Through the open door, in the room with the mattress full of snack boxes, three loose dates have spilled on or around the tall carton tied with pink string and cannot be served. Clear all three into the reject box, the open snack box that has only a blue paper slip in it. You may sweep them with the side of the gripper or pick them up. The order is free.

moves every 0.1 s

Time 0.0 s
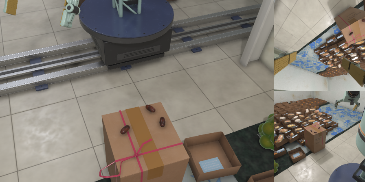C546 R436598405479578441590492457176e438423412

hold
R500502500
R500508500e500508500
R500515500e500515500
R500522500e500522500
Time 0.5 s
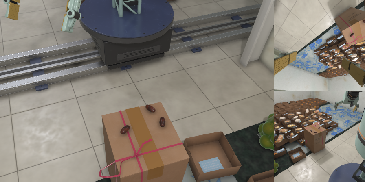C546 R436602405479578441590492457176e438427412

R500526500e499527499
R500523500e499523499
R500516500e500517500
R500515501e500515501
R500520500e500519500
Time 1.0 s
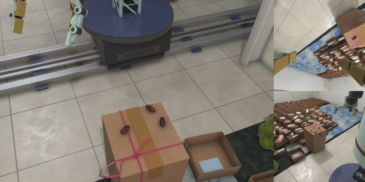C546 R436613405479578441590492458176e438438412

R500520500e500520500
R500519500e500519500
R500519500e500519500
R500518500e500518500
R500513500e500512501
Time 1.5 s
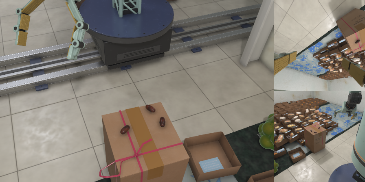C546 R436624405479578441590492457176e438449412

hold
hold
hold
hold
hold
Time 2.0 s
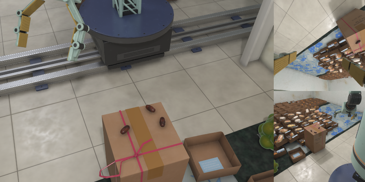C546 R436625405479578441590492458176e438450412

R506503499500502497460
R514505498499505494460
R520507497499508490460
R523507497499510488460
R523507497499511487460
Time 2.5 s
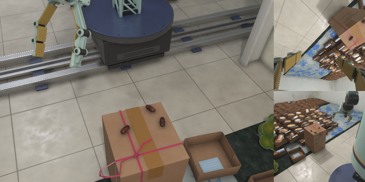C546 R443628403483579441583479448146e445451410

R523507497499511486460
R522508498500511485460
R521507498501511485460
R521507497501511486460
R521506497501511486460
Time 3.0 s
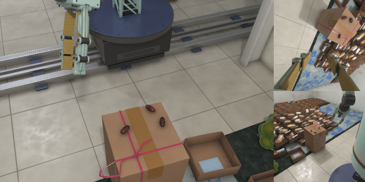C546 R457632402492583444558458430067e452452407

R520507498502511486462
R520506497503512486500
R521507497504512486500
R520506498504512486500
R520506497504511487500
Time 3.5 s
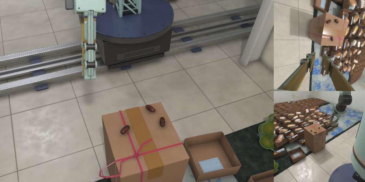C546 R468636400501586449527451417036e459451406

R521507497504512487500
R520507498505512487500
R519506498505512488500
R519506497505513489500
R520507497506514489500
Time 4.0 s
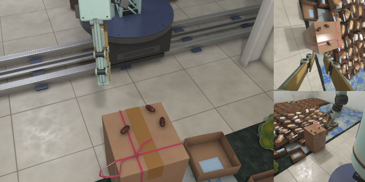C546 R479639399508589456494456410036e466450405

R520507497506514489500
R519506497506513490500
R519507498506514491500
R519507498506514491500
R519507498507515491500
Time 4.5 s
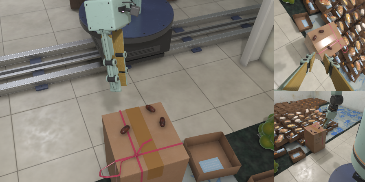C546 R489643397513592462466468411036e475450404

R520507497507515492500
R521508496506515493500
R522508497506515493500
R523508497506515493500
R524509496507515494500
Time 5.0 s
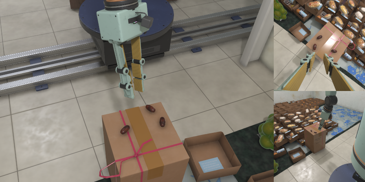C546 R502648395516594470435487425036e487451403

R525511496506514495500
R524510496504511496500
R520509497503506497500
R516506498502503498500
R508504499
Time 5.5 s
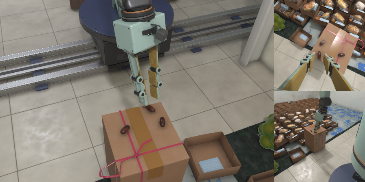C546 R512653394516595475424496435036e499455402

hold
hold
R500499500
hold
hold
R501502499500497500500
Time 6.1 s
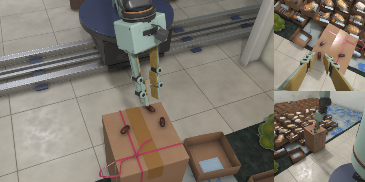C546 R513653393517595474424496435036e499455402

R501503498500494500500
R501505497500492500500
R501505497500491500500
R500506498500491500500
R500507497500492499500
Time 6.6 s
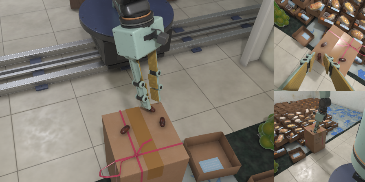C546 R513655392520595477433495426036e497457402

R501511497500495499500
R502512498
R502510499
R501506499
hold
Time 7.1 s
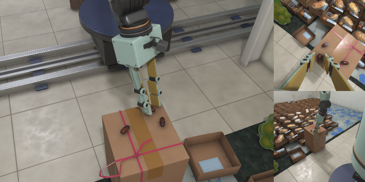C546 R514660391522595478438496422036e496462402

hold
R500500500500500500478
hold
hold
hold
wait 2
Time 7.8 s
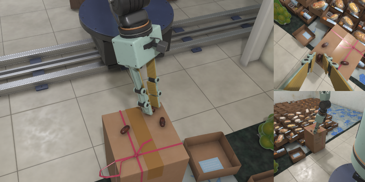C546 R514661391522595478438496422023e496462402

hold
hold
R500499501
R500495501
R499490501
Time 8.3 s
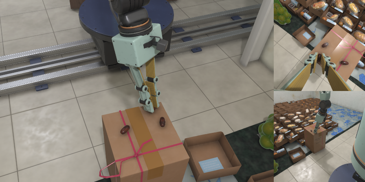C546 R514659391522595478438496422016e496462402

R501483502
R503478502
R507480502
R510485502
R507492501
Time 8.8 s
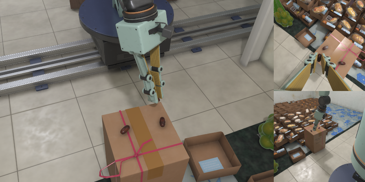C546 R517649392522595478438496422016e498452403

hold
hold
hold
R511502502
R523505503500501499500
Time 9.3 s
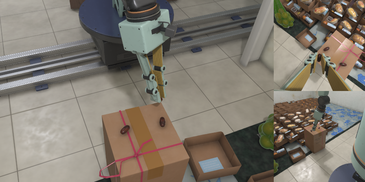C546 R518650392522595478438496422016e500452403

R534510504500503499500
R539515505500505499500
R542523505500507499500
R540529504499508499500
R536536505499509499500
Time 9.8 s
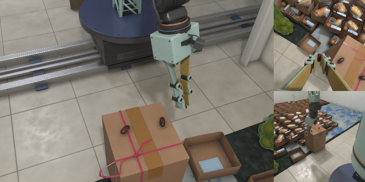C546 R541662395521595476429498430016e524462405

R532539503499510498500
R529542502499511498500
R526543502498511498500
R524544503498511499500
R523546502498511499500
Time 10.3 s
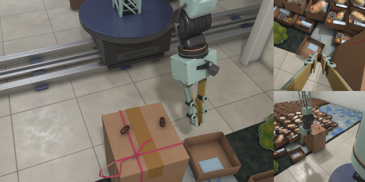C546 R556686396517594471416499446016e543486410

R522546502498510498500
R520546502497509498500
R520547501497508499500
R519547501498507499500
R518548501498505499500
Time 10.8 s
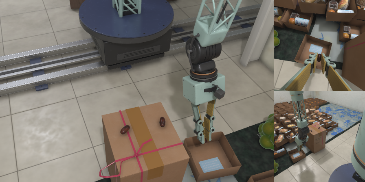C546 R568712396515593467408500460016e557512419

R516547500
R514543499
R510536497499500499500
R507529497
R504523498
